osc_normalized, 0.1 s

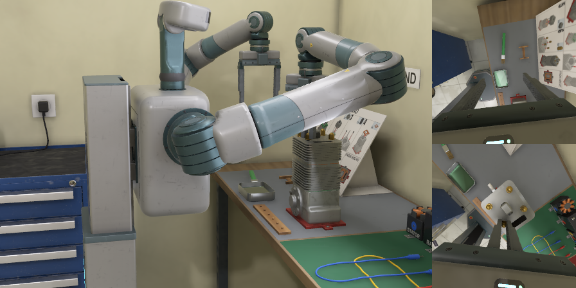R 450 67 1117, 0 0 -100, 66 -75 0, 13. L 421 433 1165, 0 0 -100, 100 -2 0, 108. Base. Camera -190 -1444 1428, 23 95 -21, 97 -24 0

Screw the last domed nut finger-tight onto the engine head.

[-0.001, 0.004, -0.001, -0.003, -0.002, -0.358, 1.00, 0.000, 0.000, 0.000, 0.000, 0.000, 0.000, -0.68, 0.000, 0.000, 0.000]
